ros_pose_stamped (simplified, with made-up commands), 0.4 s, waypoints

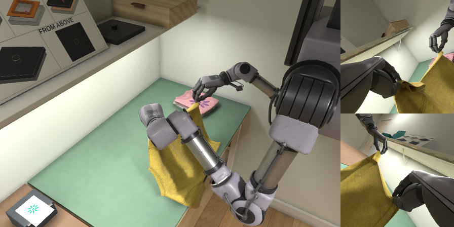R 452 -152 240, 36 37 -85, 59 62 52, 0, tips 15 46 122, 21 56 125, 5 56 125, -11 50 122, -29 52 110. L 486 147 307, 38 -37 -85, -60 60 -53, 0, tips 15 -48 121, 22 -60 125, 5 -59 125, -11 -54 122, -30 -55 109. Base. Camera 42 776 938, 41 -68 -61, -85 -52 1
right_pose: {position: {x: 0.4517, y: -0.1522, z: 0.2400}, orientation: {x: 0.359, y: 0.893, z: 0.250, w: 0.101}}
right_gripper: {position: 0.0000}
right_thumb: {thumb_x: 0.0145, thumb_y: 0.0458, thumb_z: 0.1219}
right_index: {index_x: 0.0212, index_y: 0.0563, index_z: 0.1253}
right_middle: {middle_x: 0.0050, middle_y: 0.0560, middle_z: 0.1251}
right_ring: {ring_x: -0.0110, ring_y: 0.0502, ring_z: 0.1217}
right_little: {little_x: -0.0291, little_y: 0.0521, little_z: 0.1096}
left_pose: {position: {x: 0.4860, y: 0.1468, z: 0.3070}, orientation: {x: -0.367, y: 0.889, z: -0.253, w: 0.107}}
left_gripper: {position: 0.0000}
left_thumb: {thumb_x: 0.0148, thumb_y: -0.0475, thumb_z: 0.1209}
left_index: {index_x: 0.0216, index_y: -0.0599, index_z: 0.1254}
left_middle: {middle_x: 0.0050, middle_y: -0.0585, middle_z: 0.1245}
left_ring: {ring_x: -0.0114, ring_y: -0.0541, ring_z: 0.1216}
left_little: {little_x: -0.0298, little_y: -0.0552, little_z: 0.1093}
base: {forward: 0.0000, left: 0.0000, turn_left: 0.000}

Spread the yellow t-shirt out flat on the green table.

right_pose: {position: {x: 0.4320, y: -0.1479, z: 0.2392}, orientation: {x: 0.357, y: 0.894, z: 0.251, w: 0.101}}
right_thumb: {thumb_x: 0.0187, thumb_y: 0.0669, thumb_z: 0.1109}
right_index: {index_x: 0.0203, index_y: 0.0406, index_z: 0.1189}
right_middle: {middle_x: 0.0050, middle_y: 0.0484, middle_z: 0.1214}
right_ring: {ring_x: -0.0112, ring_y: 0.0508, ring_z: 0.1217}
right_little: {little_x: -0.0293, little_y: 0.0520, little_z: 0.1096}
left_pose: {position: {x: 0.4659, y: 0.1512, z: 0.3072}, orientation: {x: -0.367, y: 0.889, z: -0.253, w: 0.107}}
left_thumb: {thumb_x: 0.0181, thumb_y: -0.0651, thumb_z: 0.1117}
left_index: {index_x: 0.0205, index_y: -0.0443, index_z: 0.1191}
left_middle: {middle_x: 0.0050, middle_y: -0.0529, middle_z: 0.1220}
left_ring: {ring_x: -0.0115, ring_y: -0.0549, ring_z: 0.1216}
left_little: {little_x: -0.0301, little_y: -0.0556, little_z: 0.1093}
base: {forward: 0.0194, left: -0.0038, turn_left: 0.000}
